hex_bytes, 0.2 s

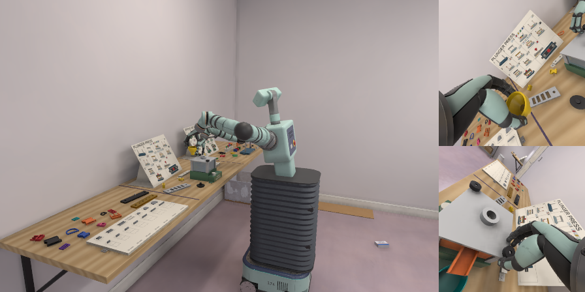R -135 537 2084, 0 100 0, -71 0 -71, 34, tips 12 16 105, 20 63 105, 5 62 105. L -153 399 1721, 0 100 0, 92 0 -38, 48, tips 11 -9 104, 20 -69 105, 6 -71 106. Base. Camera 687, 0 22 97, 100 -1 0

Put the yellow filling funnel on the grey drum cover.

7FC7FC8008008008009608008008008008008008008008008007FC8028008008009808107FC7FF8008008007FF8107F9800800800
